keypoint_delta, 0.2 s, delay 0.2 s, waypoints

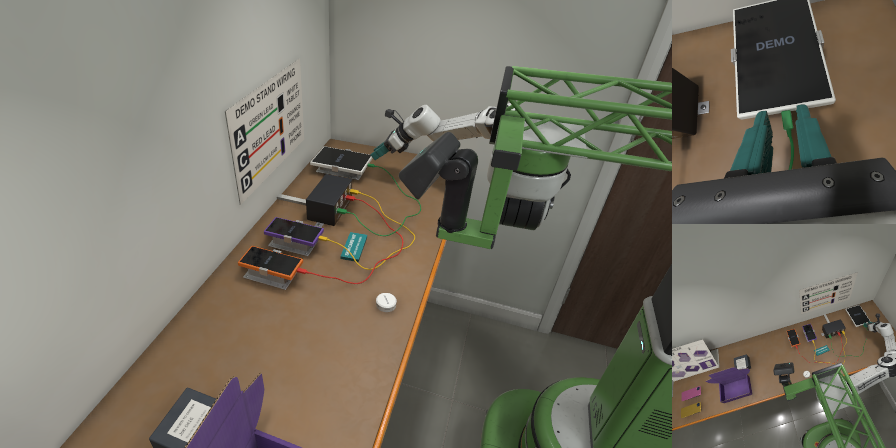R 143 815 1490, -66 70 26, 37 0 93, 28. Base. Camera 1740, 0 61 79, 100 1 0

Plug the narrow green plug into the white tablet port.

R552429481500500497499500497 B500500500
